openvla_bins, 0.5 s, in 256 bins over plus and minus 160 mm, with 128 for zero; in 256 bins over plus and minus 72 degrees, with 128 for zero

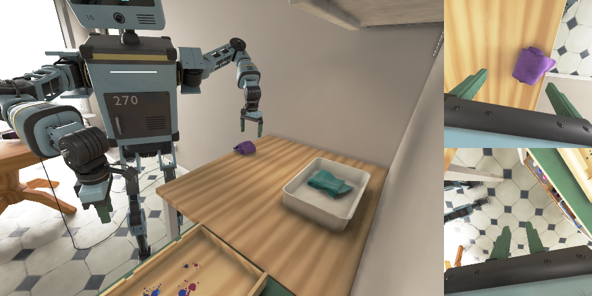R -309 176 548, -5 87 49, 29 48 -83, 28. L 157 -86 1110, 2 91 41, -66 -30 69, 110. Base. Camera 510, 2 -91 -41

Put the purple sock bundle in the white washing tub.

128 128 128 128 128 128 65 115 120 144 128 137 135 254 128 128 128
